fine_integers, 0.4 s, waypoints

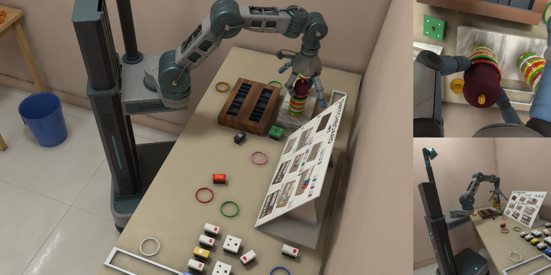R 561 -194 155, 0 0 -100, 90 43 0, 55, tips 0 -37 157, 113 0 146, 0 37 157, -114 0 146. Base. Camera 82 -1279 1134, 8 67 -74, 99 -12 0
56111,-19398,15458,-16694,-26557,15,5496,0,-3711,15743,11315,0,14613,0,3685,15711,-11378,0,14614,0,0,0

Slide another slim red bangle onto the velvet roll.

56142,-19461,14227,-16718,-26579,-22,6165,0,-4093,15755,11318,0,14609,0,4073,15722,-11344,0,14638,0,-1,-2
